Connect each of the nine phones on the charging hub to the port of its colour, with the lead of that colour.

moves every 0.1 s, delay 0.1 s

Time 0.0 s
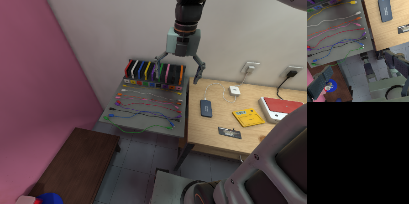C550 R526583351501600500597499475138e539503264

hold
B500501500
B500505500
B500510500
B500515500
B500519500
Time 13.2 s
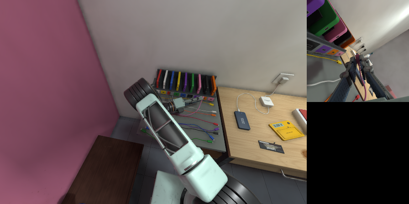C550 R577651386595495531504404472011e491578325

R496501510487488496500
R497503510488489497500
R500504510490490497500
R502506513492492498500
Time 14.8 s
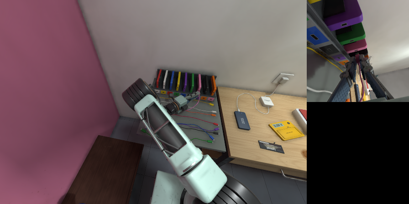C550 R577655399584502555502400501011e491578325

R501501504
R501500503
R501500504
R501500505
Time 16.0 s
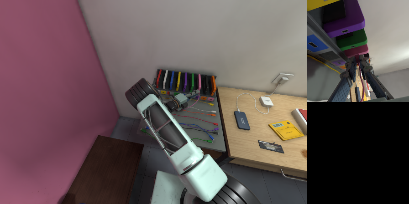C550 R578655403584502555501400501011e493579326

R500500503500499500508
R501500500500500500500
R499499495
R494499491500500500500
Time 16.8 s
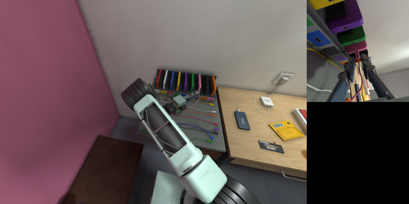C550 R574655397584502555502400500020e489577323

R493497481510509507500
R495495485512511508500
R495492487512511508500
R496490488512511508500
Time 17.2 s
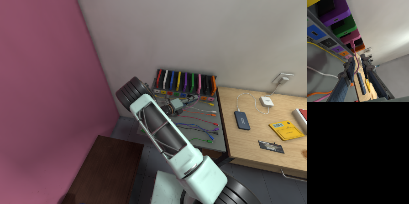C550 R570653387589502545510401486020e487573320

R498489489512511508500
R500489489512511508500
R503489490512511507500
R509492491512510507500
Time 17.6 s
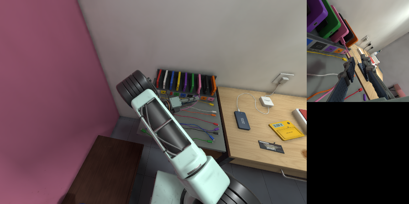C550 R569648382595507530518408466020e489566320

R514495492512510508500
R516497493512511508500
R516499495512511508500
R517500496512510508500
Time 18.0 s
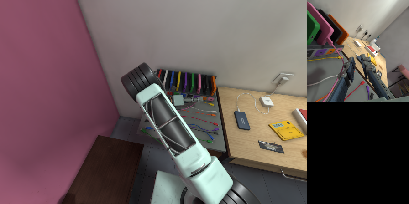C550 R574646379598514517521418446020e494561321

R518500496513510508500
R517501496512511508500
R517502496512511508500
R517501496512510508500
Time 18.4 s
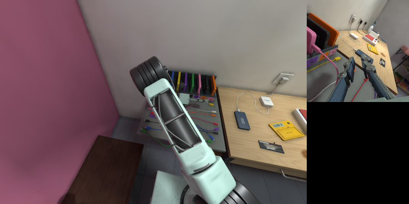C550 R582646377597524504520432429020e500558324

R517501496512510507500
R517502496512510507500
R517504496512510508500
R517505496512510508500e522489504
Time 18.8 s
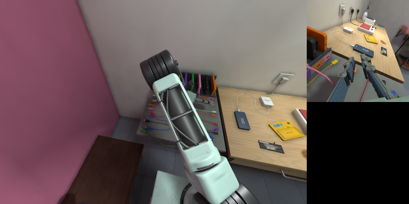C550 R589647375594535495514449415020e507554325

R515507497512510508500e521491504
R514510496512510508500
R512511496512510508500
R510512497512510508500
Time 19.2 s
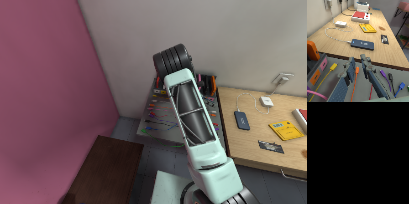C550 R596650373587547488505467406020e516550327

R508513498512510508500
R506515498512510508500
R505515498512510508500
R504514498510509508500
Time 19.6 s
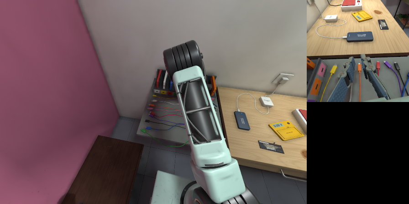C550 R600656372579560485492485401020e522549328

R502512498509508507500
R501512499507506505500
R500511499505504503500
R500507500503502502500
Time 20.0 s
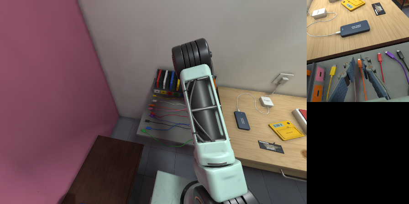C550 R601663371570570485480499402020e528548329

hold
R500500500500500500500
hold
hold
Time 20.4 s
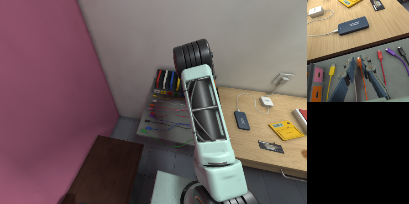C550 R601664371569571485479500402020e528548329

R500505499
R500510499500499500500
R500512499
R500512499
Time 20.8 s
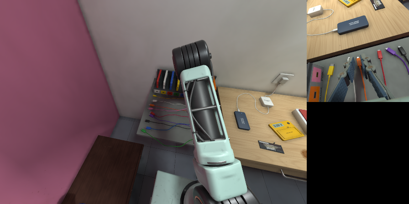C550 R601666371569571485479500402020e528549329

R501511500
R500509500
R500505500
hold
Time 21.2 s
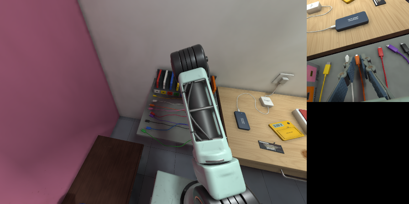C550 R601671370569570485480500402020e527553331

R500501500
hold
R500501500500500500481
hold
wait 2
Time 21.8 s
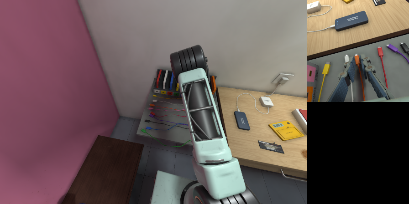C550 R601671370569570485480500402013e527553331

hold
hold
hold
R500500500
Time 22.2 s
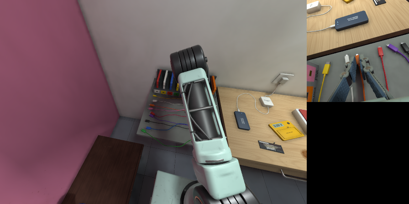C550 R601671370569570485480500402011e527553331

R500498500500499500500
R500489500499498499500
R499481500497497497500
R499482500494494494500
R499488499492491492500
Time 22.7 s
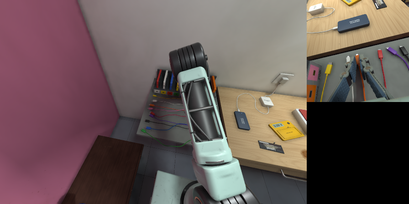C550 R601667370571569486483498402011e526551330

R498490499490489491500
R498490498490488490500e482506498
R499490498490488489500
R499490498489488489500
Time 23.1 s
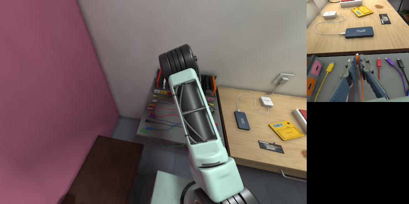C550 R600661370583556491499484401011e516553328

R498489499489488490500
R499490499490489490500
R499490500490489490500
R499490501490488490500
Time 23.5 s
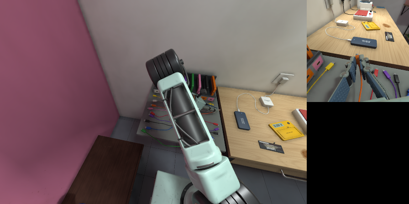C550 R600656369591541498513467406011e507556327

R499490501490488490500
R500490501490488489500
R500491503490488489500
R500491504490488490500
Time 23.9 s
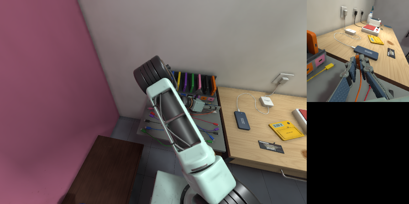C550 R599652370595529509522453415011e501559325

R499492505490489490500
R499492505490489490500
R499494507490488490500
R500494507489488490500
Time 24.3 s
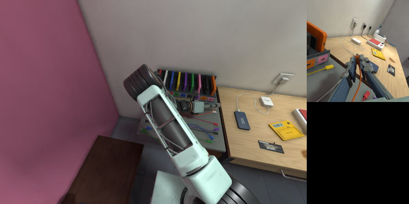C550 R599649372596517522528436428011e493565322

R500495508489488490500
R500496509490488490500
R500498509490488490500
R501498510490488490500
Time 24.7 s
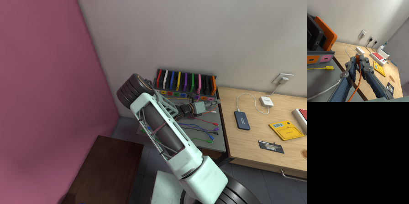C550 R599647375592508538529422445011e487572321

R501498510490488490500
R501498510490488490500
R500500510490488490500
R501501510490488490500
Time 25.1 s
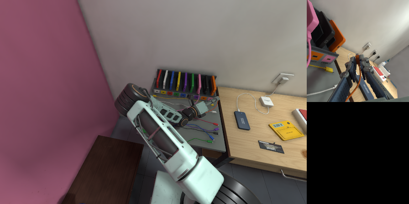C550 R600646380585501553524410463011e484581320

R502504509490488490500
R503506508490488490500
R503508507490488490500
R503509505490489490500
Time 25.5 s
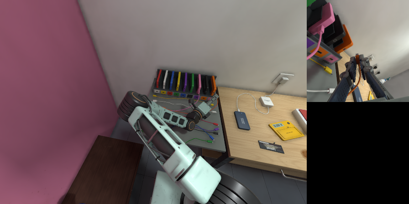C550 R601648384573499568515403482011e484591321

R504510505491489491500
R504511506492490492500
R503512509495494495500
R503511512498498498500
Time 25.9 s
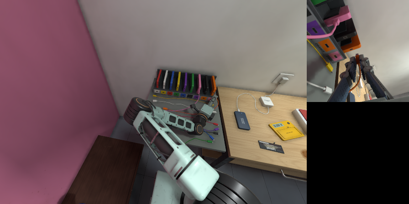C550 R602652386561500579503400498011e487601323

R502507508
hold
hold
hold
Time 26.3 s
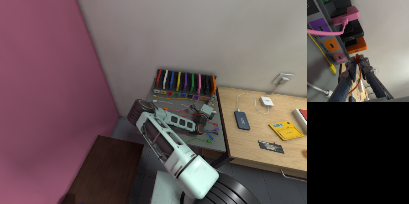C550 R603655389560500580501400499011e490604324

R502499505498501499500
R503499510497502498500
R502499509498502499500
R502500506e500501500
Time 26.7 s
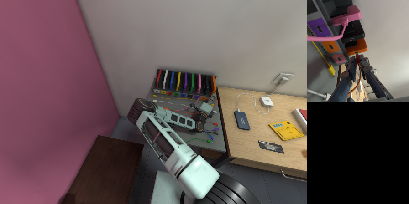C550 R604655392561501579500400502011e490603324

R501500504
R500500503
R501500503
R502500504
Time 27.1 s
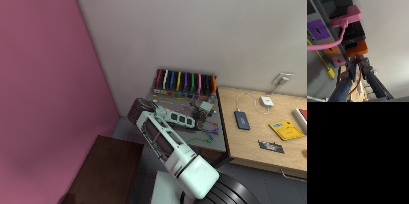C550 R604655394562502579500400502011e490603325

R501500505
R500500507
R500500509
R501500511501498500500
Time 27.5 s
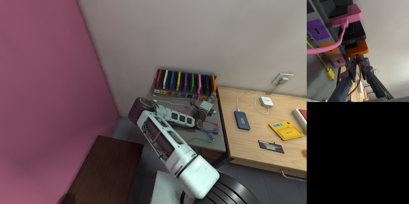C550 R605655396563502578500400502012e491602325

R500500510
hold
hold
hold
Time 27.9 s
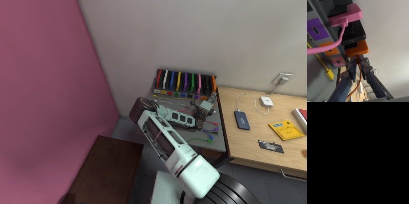C550 R605655396562501578500400502011e491603326

R498499510
R498499509
R497499502500498500500
R495499492e495502496
R494499484
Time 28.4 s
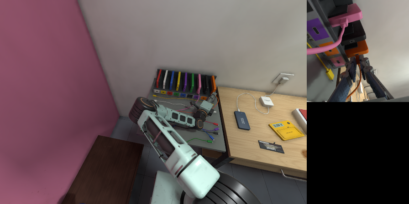C550 R604655394562502579500400502011e490603324

R495500481500500500500
R498501488
R499500496
hold
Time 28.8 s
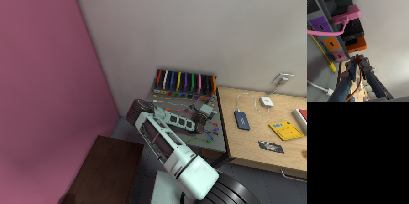C550 R603655389562502579500400502011e489603323

hold
R500500502501504499500
R499500505502509499500
R498500507503513499500e492498494
R497501508503514499500e492499494
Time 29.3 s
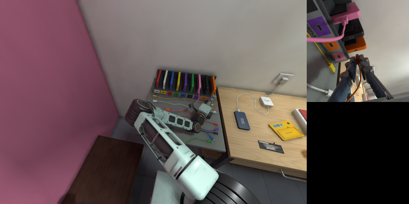C550 R603655390568499573499400500011e486602322

R497502508503512500500
R498501506502510500500
R500500506501506500500
R501500507
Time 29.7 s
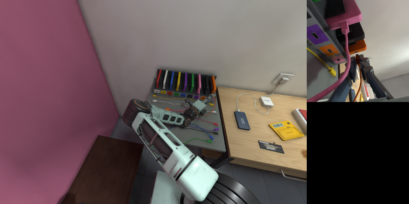C550 R602655393579496561498400496011e486600322

R502500505
R501500503
R500500504
R501500505
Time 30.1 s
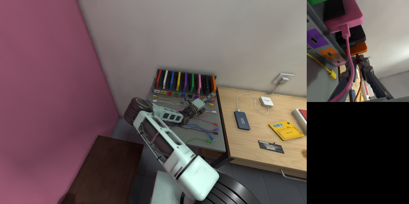C550 R602655396580496560498400496011e487600323

R501500505
R501500507
R501499509500498500500
R500499508
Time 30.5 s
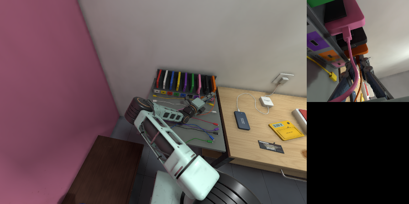C550 R603656397580496560498400496011e488600324

R499499508
hold
hold
hold
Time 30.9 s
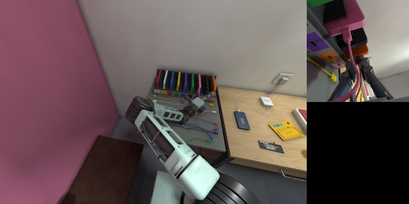C550 R603656398580497559498400497011e489600324

hold
R499499511500497499500
R499499514
R499500515501496500500
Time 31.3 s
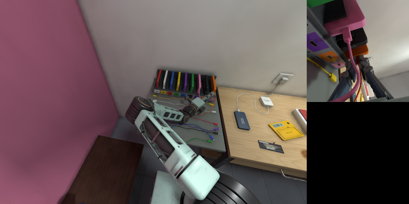C550 R603655398580496559498400497011e489600324

hold
hold
R499499512500497500500
hold
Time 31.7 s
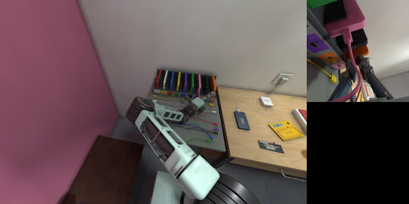C550 R603656399580496560498400496011e489600325

hold
R500499508500498500511
R500499505500499500500
R501500499
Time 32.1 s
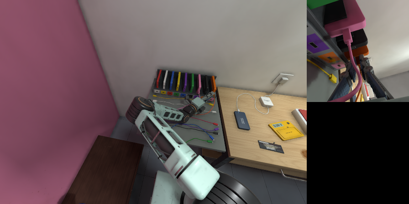C550 R603655400580496560498400497018e489600324

R499500494500500500500
R494501490
R490501485e488500491
R487500475499499500500e482498486
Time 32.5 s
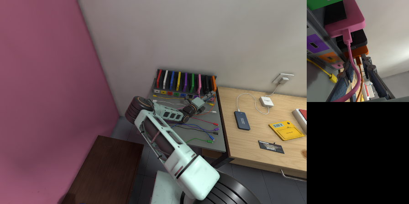C550 R601656396580497560498400497022e486599322

R486498468498498502500e479493483
R489494468496495506500
R492491470493492510500
R493485473491490511500
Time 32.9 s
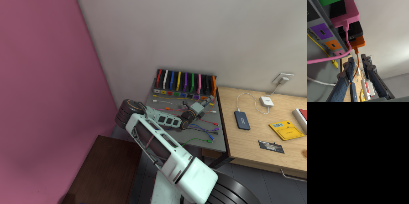C550 R596654385577502563502400500022e479595316

R493482478491490511500
R488484483491490512500
R482488488491490512500e523433499
R477492494491490512500e531431496
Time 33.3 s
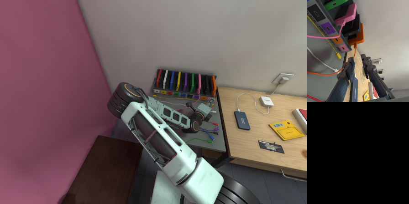C550 R592647374564524573519403516022e481571315

R476496499491490511500e540433495
R480501500492492509500e555436497
R486501501494494507500e570441498
R489502502495494507500e583446496
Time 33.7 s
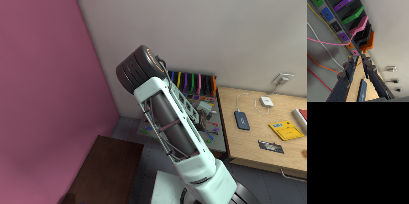C550 R581647372548545576532411533022e506537313

R489497504496494506500e588454489
R489496505496494505500e584464483
R489495505496494505500e575474479
R489497504496494506500e565483479
